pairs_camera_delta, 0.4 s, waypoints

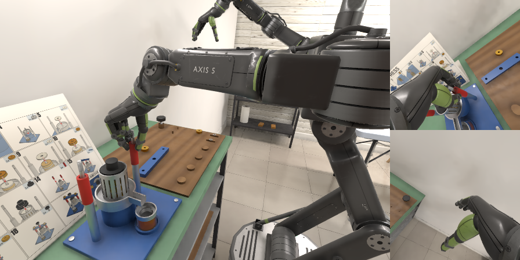R 50 -444 1000, -4 91 41, -93 -18 32, 96, tips 15 -12 123, 21 106 124, 4 106 125, -13 107 122, -28 104 102. L -154 36 510, -3 91 42, 93 18 -32, 11, tips 14 -32 124, 23 -58 126, 6 -58 125, -10 -43 56, -22 -42 51. Base. Camera 416, 4 -91 -41

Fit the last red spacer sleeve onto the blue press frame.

R: position x=+0 y=+0 z=+0 | L: position x=+0 y=+1 z=+1 rotation rx=+0.0 ry=-0.1 rz=+0.0 grip=-1 thumb thumb_x=+0 thumb_y=+2 thumb_z=+0 index index_x=+0 index_y=-1 index_z=+0 middle middle_x=+0 middle_y=+0 middle_z=+0 ring ring_x=+0 ring_y=+0 ring_z=+0 little little_x=+0 little_y=+0 little_z=+0 | base forward=+0 left=+0 turn_left=+0.0
